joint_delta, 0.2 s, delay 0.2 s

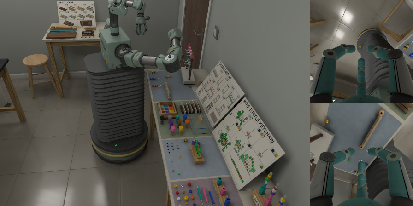R joints 108 59 -83 125 -117 131 35, 369 -282 1006, -1 -2 -100, -97 26 0, 35, tips 0 -25 147, 22 13 146, -22 13 147. L joints 148 64 -125 128 157 -112 -127, 328 317 1036, 0 0 -100, 76 -65 0, 32, tips 0 24 146, 21 -12 147, -21 -12 147. Torso joints 277. Base. Camera -349 -1696 1867, 31 73 -61, 93 -36 3

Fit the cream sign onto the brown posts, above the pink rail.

R348609490628450357564501t500499499i500500500m500500500 L499499500499499500500500t500500500i500500500m500500500 B500500500
